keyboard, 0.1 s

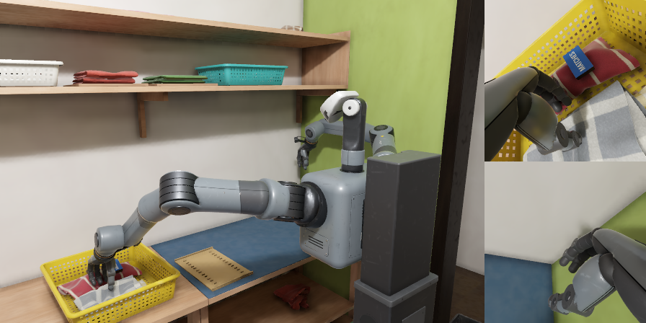R 311 388 1759, 0 100 0, -14 0 99, 45, tips 17 16 124, 26 78 124, 6 78 125, -15 78 121. L -461 619 1052, 1 100 0, 68 -1 -73, 42, tips 17 -17 124, 26 -76 125, 6 -76 125, -15 -76 121. Base. Camera 663, 0 20 98, 100 2 0

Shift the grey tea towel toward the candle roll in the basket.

L> r3 w1 x1
